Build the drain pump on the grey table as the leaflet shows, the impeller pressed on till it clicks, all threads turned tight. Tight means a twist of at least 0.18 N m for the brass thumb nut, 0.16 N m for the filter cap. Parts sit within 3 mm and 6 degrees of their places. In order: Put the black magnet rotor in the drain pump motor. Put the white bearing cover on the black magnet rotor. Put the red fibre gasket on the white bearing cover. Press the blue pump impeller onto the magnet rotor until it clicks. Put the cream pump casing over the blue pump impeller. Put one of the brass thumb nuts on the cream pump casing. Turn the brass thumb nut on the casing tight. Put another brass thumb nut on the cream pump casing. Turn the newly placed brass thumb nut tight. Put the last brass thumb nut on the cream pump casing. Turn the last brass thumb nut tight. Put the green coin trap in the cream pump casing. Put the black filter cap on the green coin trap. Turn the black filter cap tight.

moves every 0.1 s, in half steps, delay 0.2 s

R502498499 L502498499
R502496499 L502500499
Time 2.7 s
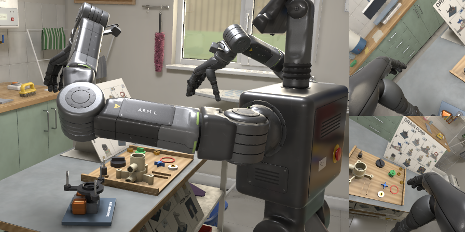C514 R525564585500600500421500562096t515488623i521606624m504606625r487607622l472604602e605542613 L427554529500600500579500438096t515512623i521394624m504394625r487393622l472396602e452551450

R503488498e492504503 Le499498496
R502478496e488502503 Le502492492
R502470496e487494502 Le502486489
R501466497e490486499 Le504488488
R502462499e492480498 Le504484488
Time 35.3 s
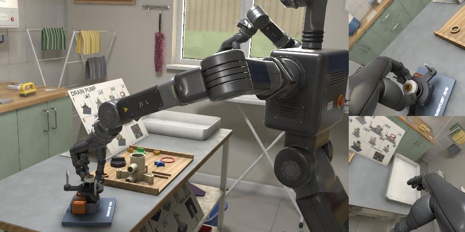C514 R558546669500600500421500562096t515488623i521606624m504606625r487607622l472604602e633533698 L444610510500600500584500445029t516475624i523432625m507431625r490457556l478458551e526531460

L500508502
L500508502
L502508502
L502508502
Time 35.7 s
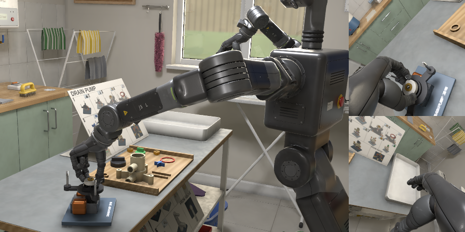C514 R558546669500600500421500562096t515488623i521606624m504606625r487607622l472604602e633533698 L444612510500600500584500445028t516475624i523432625m507431625r490457556l478458551e525532460

L502506502
hold
L502498500t499488497i500504499m499505499
hold
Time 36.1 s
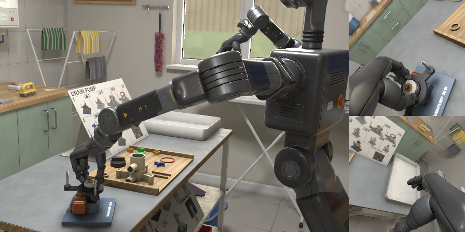C514 R558546669500600500421500562096t515488623i521606624m504606625r487607622l472604602e633533698 L444613510500600500584501446028t516475624i523432625m507432625r490457556l478458551e525532460

hold
Lt500489498
hold
hold
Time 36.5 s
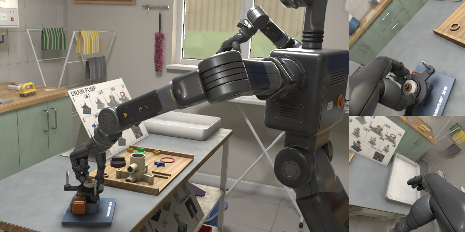C514 R558546669500600500421500562096t515488623i521606624m504606625r487607622l472604602e633533698 L444613510500600500584500445028t515475624i524432625m506431625r490457556l478458551e525532460

Lt500495499i500502500m500503499
Lt500500499i500499500m500501500
Lt500501500m500499500
Lt500501500i500498500m500498500
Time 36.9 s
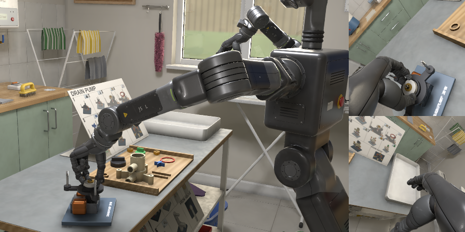C514 R558546669500600500421500562096t515488623i521606624m504606625r487607622l472604602e633533698 L444613510500600500584500445029t515476624i524432625m506431625r490457556l478458551e525532460

Lt500501500i500498500m500497500
Lt500502500i500497500m500496500
Lt500505500i500495500m500494500r500502503l500501501
Lt500504500m500493501r500503504l501502505
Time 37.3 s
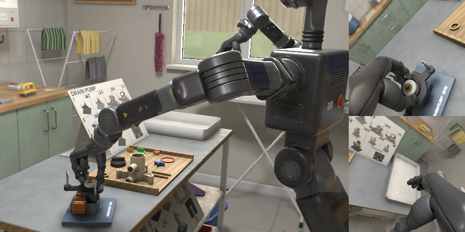C514 R558546669500600500421500562096t515488623i521606624m504606625r487607622l472604602e633533698 L444613510500600500584500445033t515478624i524429625m506429625r490457556l478458551e525532460

Lm501494501r500502506l500501504
L502496502m501499500r500500504l500501503
Lm500502500r500500503l500500502
Lm500502500r500500502
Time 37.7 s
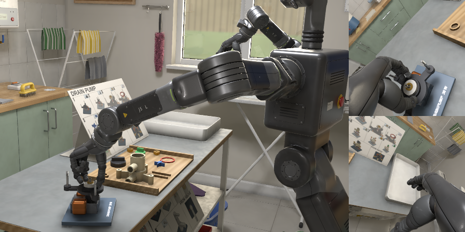C514 R558546669500600500421500562096t515488623i521606624m504606625r487607622l472604602e633533698 L444613510500600500584500445042t515481624i524425625m506423625r490459562l478460556e525532460

L500492502r500500502l500500502
L500486502r500500502
L502478502r500500502l500500502
L502472502
